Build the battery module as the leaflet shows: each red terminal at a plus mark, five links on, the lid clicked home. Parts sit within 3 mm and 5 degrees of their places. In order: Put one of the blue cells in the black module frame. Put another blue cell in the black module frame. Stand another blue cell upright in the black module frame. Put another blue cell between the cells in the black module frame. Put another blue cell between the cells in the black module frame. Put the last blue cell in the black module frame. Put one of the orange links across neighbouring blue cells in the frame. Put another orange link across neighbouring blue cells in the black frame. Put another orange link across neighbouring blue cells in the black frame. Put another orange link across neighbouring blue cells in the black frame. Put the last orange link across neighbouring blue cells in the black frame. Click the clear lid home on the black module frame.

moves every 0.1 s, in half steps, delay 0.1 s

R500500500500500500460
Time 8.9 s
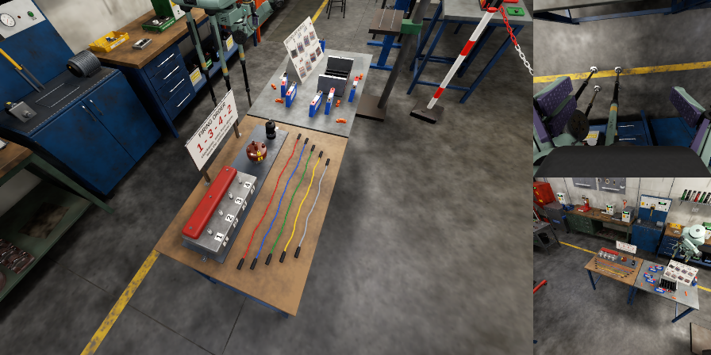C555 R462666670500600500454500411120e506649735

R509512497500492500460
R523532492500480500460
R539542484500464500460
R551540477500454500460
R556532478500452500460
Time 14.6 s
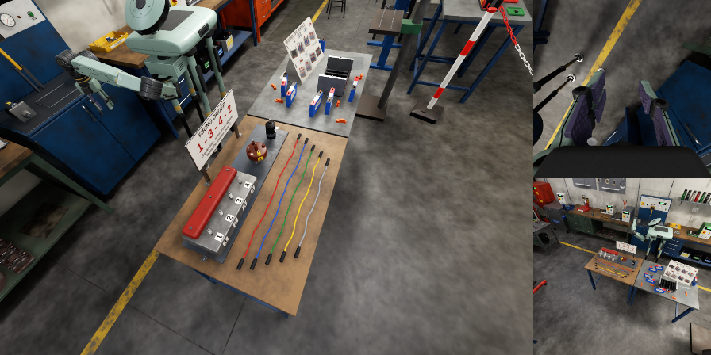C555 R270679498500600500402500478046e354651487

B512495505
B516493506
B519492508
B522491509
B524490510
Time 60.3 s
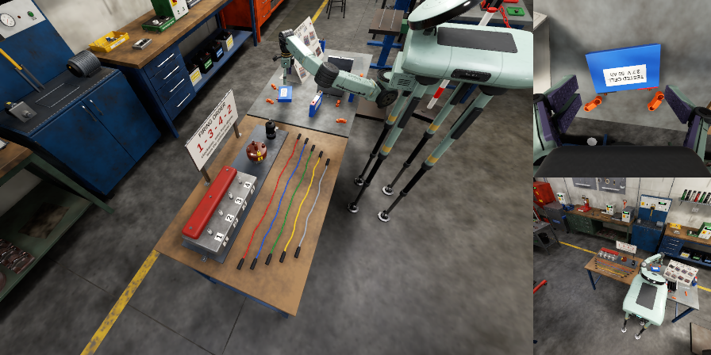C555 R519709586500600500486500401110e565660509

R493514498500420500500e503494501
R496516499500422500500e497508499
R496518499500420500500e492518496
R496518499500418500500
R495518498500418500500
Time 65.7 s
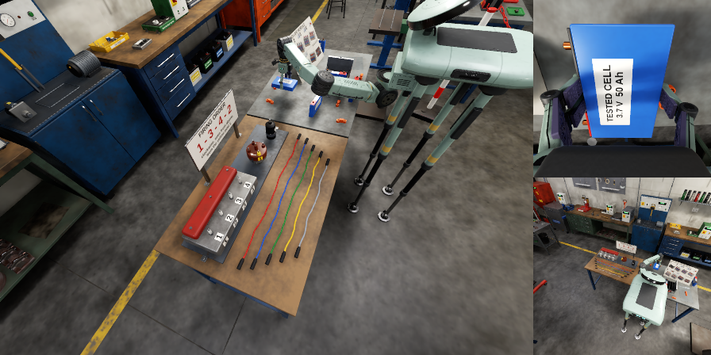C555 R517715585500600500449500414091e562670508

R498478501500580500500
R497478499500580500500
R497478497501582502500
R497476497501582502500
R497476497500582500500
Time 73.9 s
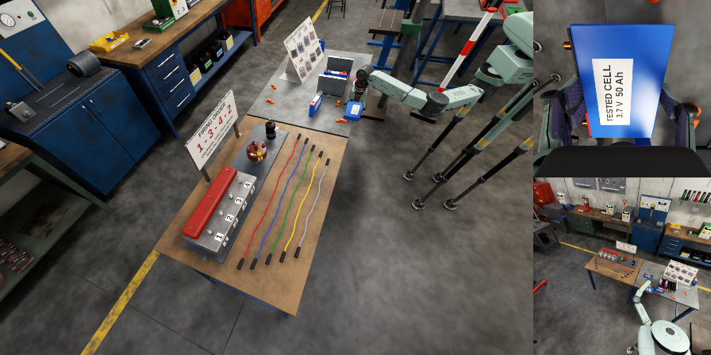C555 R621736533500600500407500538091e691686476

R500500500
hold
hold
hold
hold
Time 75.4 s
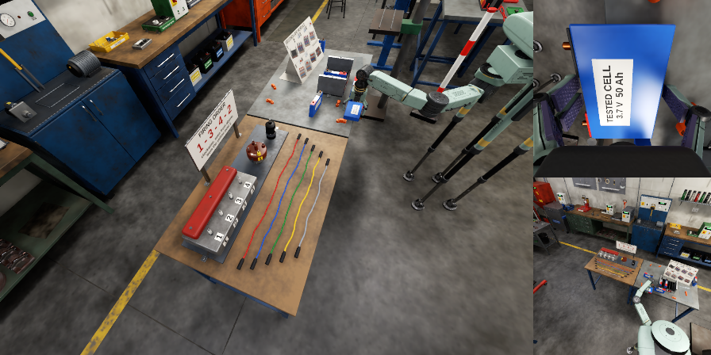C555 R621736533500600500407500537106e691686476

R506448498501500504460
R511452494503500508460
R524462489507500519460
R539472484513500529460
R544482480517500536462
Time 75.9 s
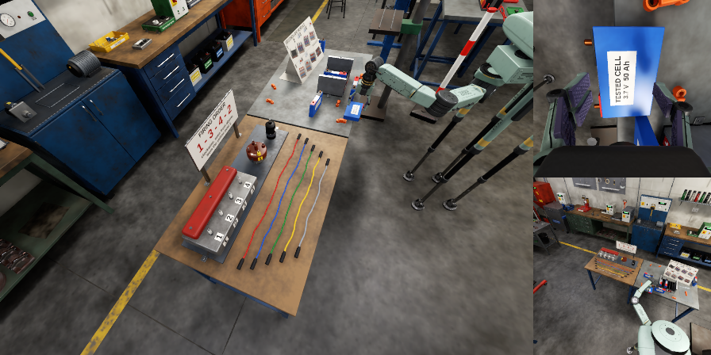C555 R625724531489599504408488537079e695680470

R544492480518500538500
R541504483519500540500e573544412
R535512485519500540500
R529516487519500540500
R526518489517500543500
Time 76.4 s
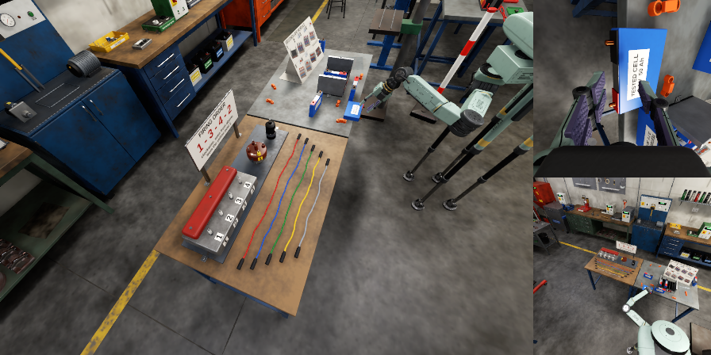C555 R636724527452586519420449532046e715689445

R523522492517502543500
R519522493519502542500
R515522495519500542500
R511520496517500543500
R508520497517500541500
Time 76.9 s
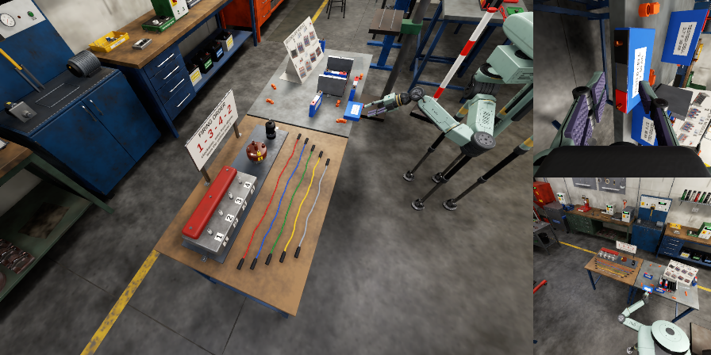C555 R641729525425559530445419522046e737712433

R505520496516500539500
R504518499516500539500e586634539
R500516500515500537500e585642561
R498516501514500533500e578630576
R497514499512500528500e571614587
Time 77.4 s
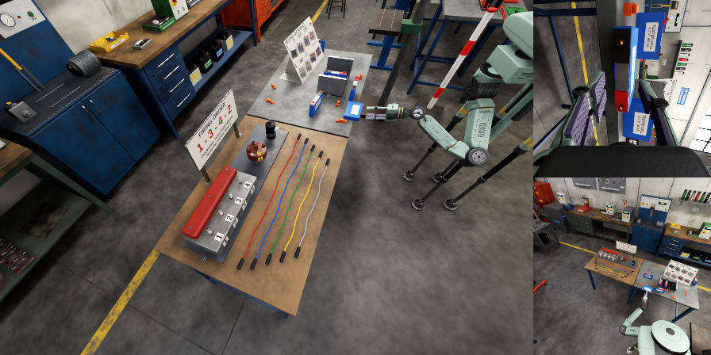C555 R642734525409520537482402507046e759747442

R498512501511500526500e561594589
R498508501508500523500e544564569
R498506501505500513500e525534540
hold
hold
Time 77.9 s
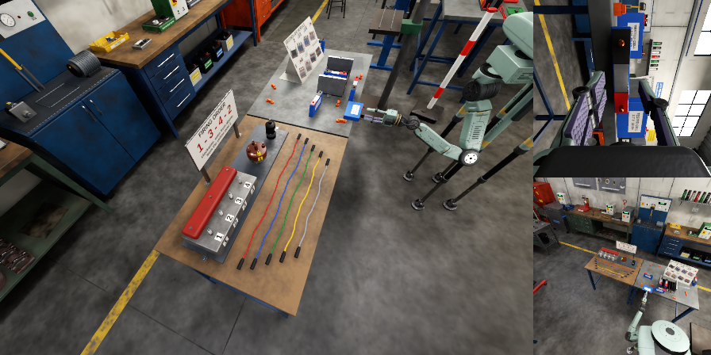C555 R642736525407499538501400500045e773768461

hold
R489500506500498500500e488514519
R476500511e477526538
R469500513e471528544
R467500514e469524543
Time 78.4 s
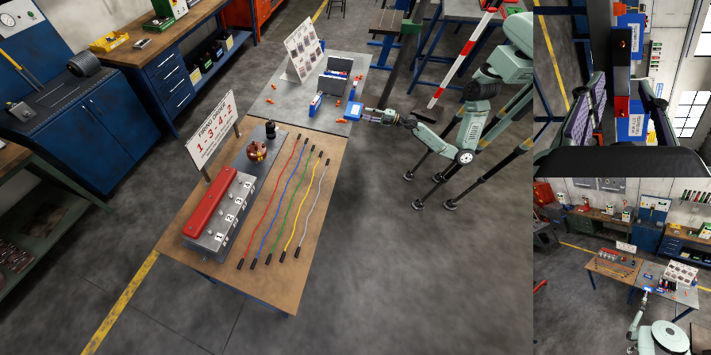C555 R638736526407500537500400500045e770771465

R471500513e473520537
R476500511500500500494e477516530
R483500506e483512525
R489500504
hold
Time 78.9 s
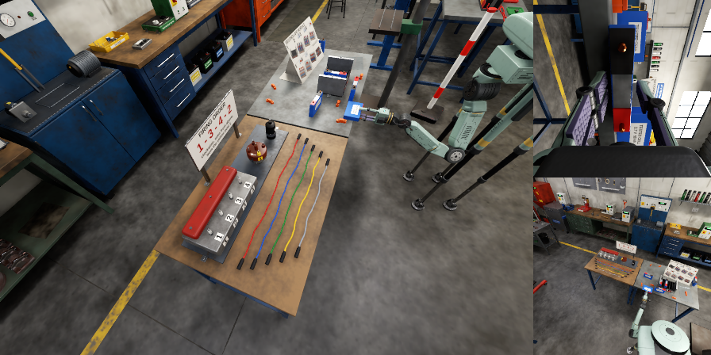C555 R631736529407500537500400500040e763776473

hold
hold
R500500500500500500477
hold
hold
hold
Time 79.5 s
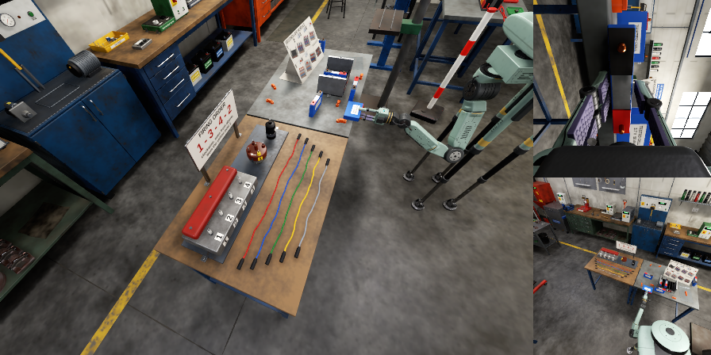C555 R631736529407500537500400500034e763776474

hold
hold
hold
hold
R498494501497500492500
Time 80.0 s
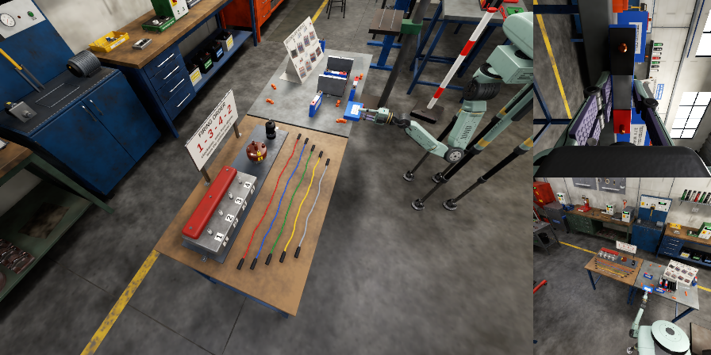C555 R631737529407500537500400500027e763776474

R498486501495500485500
R496484501491500482500
R496482501491500482500
R494480502491500480500
R492478503490500478500
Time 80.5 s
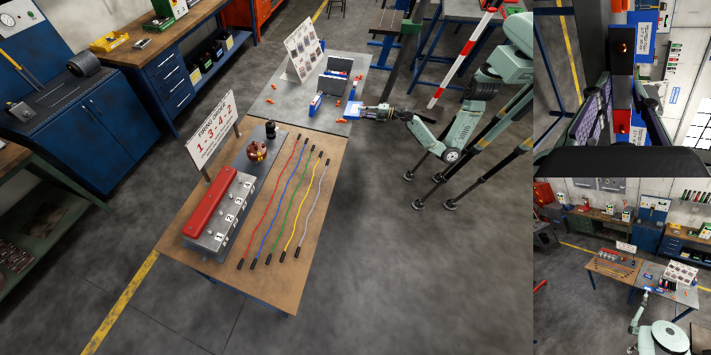C555 R631734529408515537486401505027e754773470

R491478503489500476500
R489476504489500474500
R487476505489500474500
R487472505488500472500
R485472505488498472500
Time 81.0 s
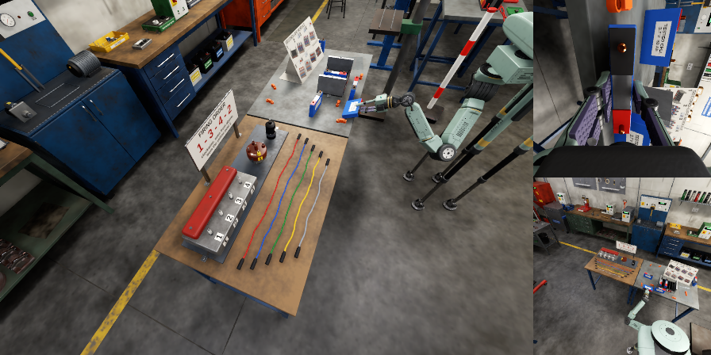C555 R627727530417546533458411517027e732755459

R483472506488498472500
R483472506488500472500
R481472507487500471500e432424518
R479474507488500472500e439432526
R478476510488500472500e442426529
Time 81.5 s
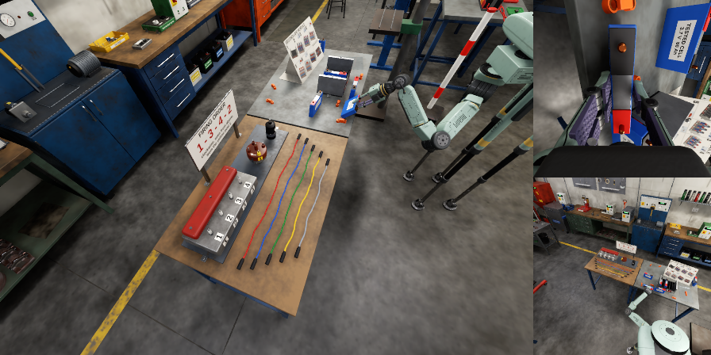C555 R623721532437573525432432527027e710731458

R479480507487498471500
R478480510487498471500
R476482511488500472500
R478484510488500472500e464430543
R477486508488500472500e470420540
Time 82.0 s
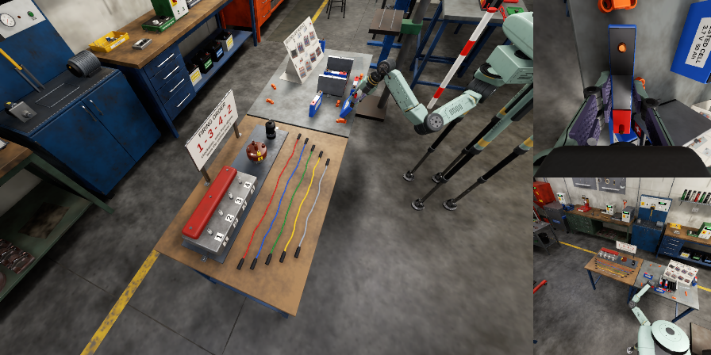C555 R616718535462591515415459533027e695710469

R479488507489500476500e474424541
R479490507489500476500e479428548
R482492509488500479500e481432554
R482492509489500481500e483442559
R483494506491500482500e485450560
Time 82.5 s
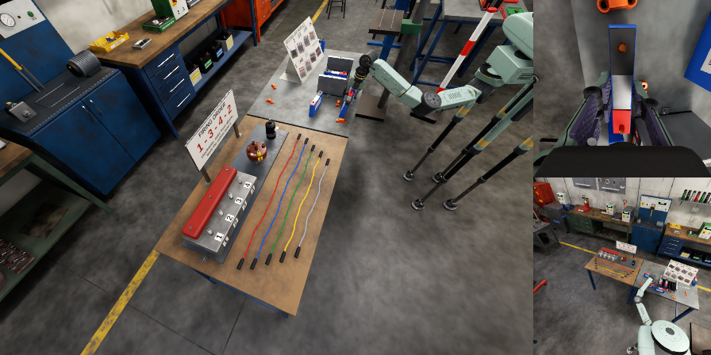C555 R611717537485599506408484536027e687690483

R485494505492500484500e488458562
R487494505493498487500e489470559
R494492502495498493500e494482536
R500492500499500498500e498492511
Re500496500
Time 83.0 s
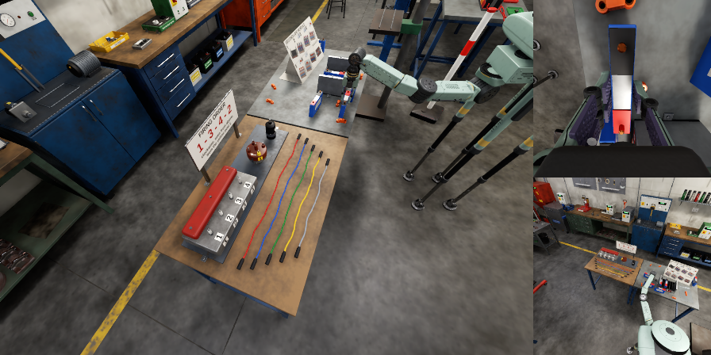C555 R607717539500600500407500536027e684681498

hold
R502490499
R506464498500502500500e507470502
R514434497500508500500e510452503
R534412494500532500500e518442485
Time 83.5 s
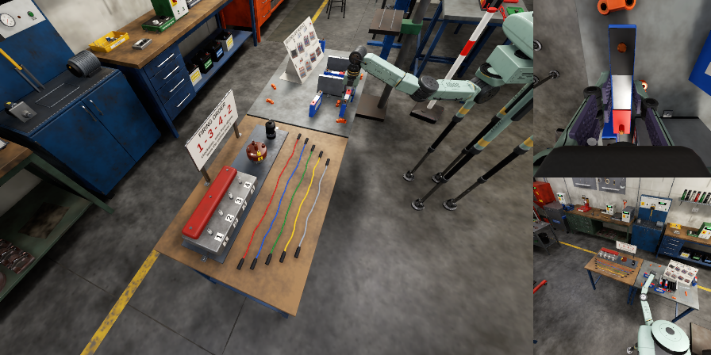C555 R608713538500600500407500538027e684679498

R552410492500558500500e524442466
R562424489498572501500e526456455
R564438490500578500500e525472451
R565450492499580498500e527474452
R569456490499580498500e531470451
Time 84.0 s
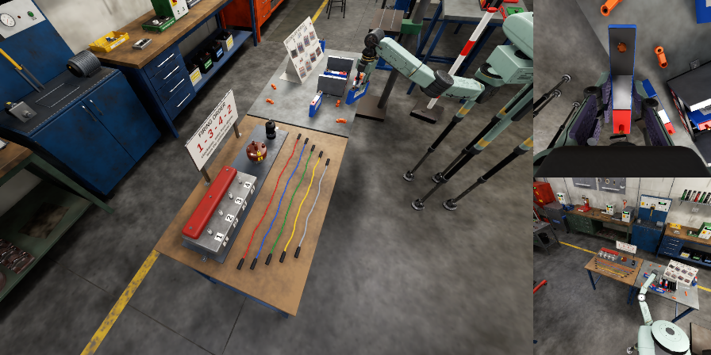C555 R622694536499600500444499583027e690667489

R571464490500578500500e529478449
R570468488500578500500e526490453
R577470485499580498500e531488451
R588470485499576498500e541478447
R603472485500562500500e545480441
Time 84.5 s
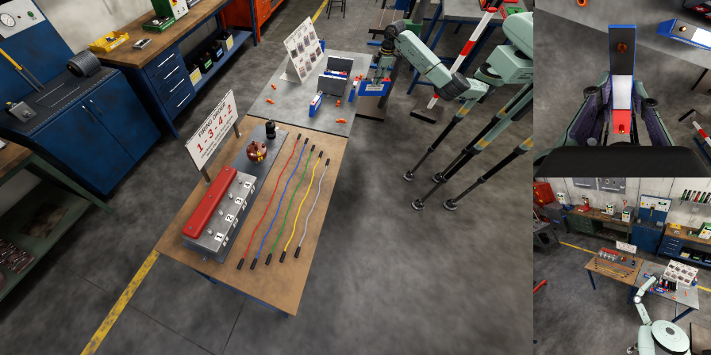C555 R640686534499600500508500600027e698662475

R615474482499544498500e546492439
R616480480499522498500e545498441
R612484481e546498445
R598486484e541498455
R584490487e537496466
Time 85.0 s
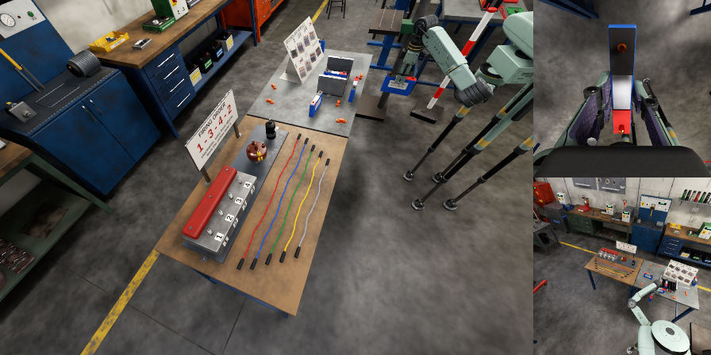C555 R672681529499600500541501591027e711659459

R564494490e527500473
R546494492e519500483
R524494496e511500490
Re503500497
hold
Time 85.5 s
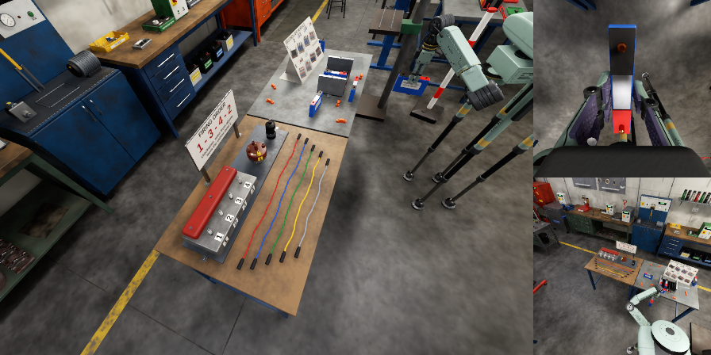C555 R684681527499600500541501591027e718659453

hold
hold
B502498500
B505494500
B508490501
B511486501
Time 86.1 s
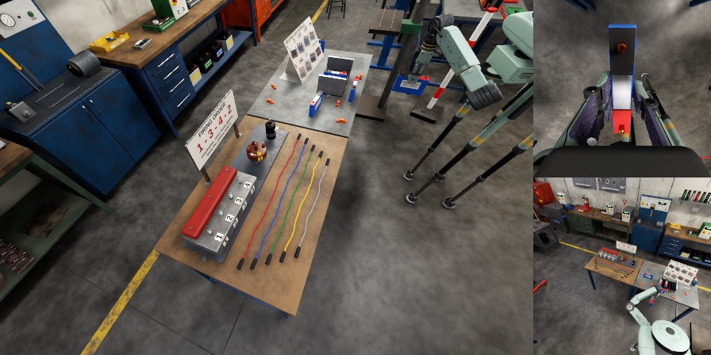C555 R683681528500600500541500591027e717659454

B515482501
B518478501
B521474502
B523471502
B525468502
